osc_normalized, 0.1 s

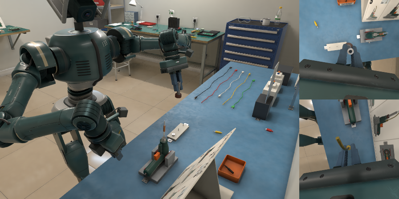R 508 -204 992, -5 41 -91, 99 13 1, 11. L 455 173 1079, 34 -6 -94, -19 -98 0, 12. Base. Camera 954 -526 1477, -61 64 -47, 73 69 0

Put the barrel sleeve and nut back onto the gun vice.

[0.000, 0.000, 0.000, 0.000, 0.000, 0.000, 1.00, 0.048, -0.139, 0.018, 0.000, 0.000, 0.000, 0.99, 0.000, 0.000, 0.000]
